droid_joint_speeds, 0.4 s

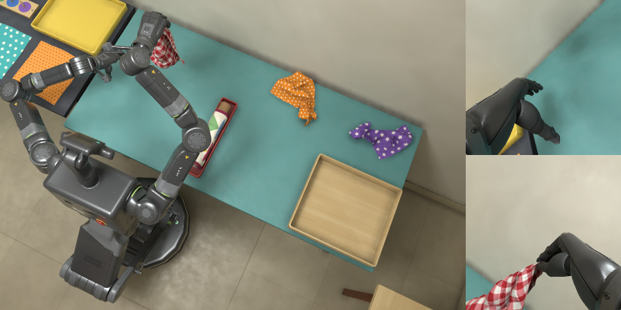R joints 131 14 -65 73 55 -82 47, 598 -11 530, 59 10 -80, 79 14 59, 0, tips 15 39 126, 21 51 126, 4 49 126, -13 47 122, -28 49 110. L joints 87 59 -63 115 62 -77 43, 540 238 132, 9 -1 -100, -98 17 -9, 96, tips 15 12 123, 21 -106 124, 4 -107 125, -13 -107 122, -28 -104 102. Torso joints 185. Base. Camera -3 -558 1626, 26 11 -96, 42 -91 1

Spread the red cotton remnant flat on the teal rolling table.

[0.00, 0.00, 0.00, 0.00, 0.00, 0.00, 0.00, 1.00, 0.000, 0.000, 0.000, 0.000, 0.000, 0.000, 0.000, 0.000, 0.000, 0.000, 0.000, 0.000, 0.000, 0.000, 0.000, 0.00, 0.00, 0.00, 0.00, 0.00, 0.00, 0.00, 0.00, 0.000, 0.000, 0.000, 0.000, 0.000, 0.000, 0.000, 0.000, 0.000, 0.000, 0.000, 0.000, 0.000, 0.000, 0.000, 0.000, 0.000, 0.000, 0.000]
